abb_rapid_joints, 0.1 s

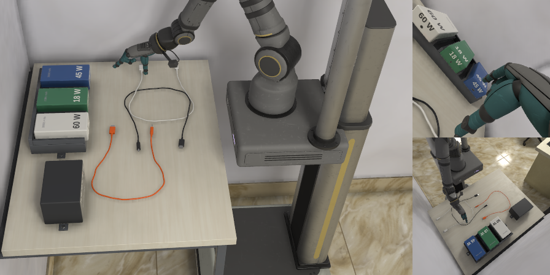R joints 35 25 -2 129 -46 -36 12, 463 -199 127, 31 -15 -94, 95 3 31, 60, tips 13 -10 103, 13 87 104, 5 37 67. Torso joints 575. Base. Camera 413 1276 1281, -10 -71 -70, -99 9 5
MoveAbsJ [34.8,25.2,-2.5,129.1,-46.0,-35.5,12.4], vmax, fine, tool0;
g_MoveTo 60.3;
Set_thumb [12.7,-10.5,103.3];
Set_index [12.7,87.4,104.4];
Set_middle [5.1,37.4,66.7];
Set_torso [574.7];
Set_base [0.0,0.0,0.0];

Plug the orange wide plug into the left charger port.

g_MoveTo 60.2;
Set_thumb [12.6,-10.3,103.3];
Set_index [12.6,87.2,104.8];
Set_middle [4.9,36.8,62.7];
Set_base [0.0,0.1,0.0];
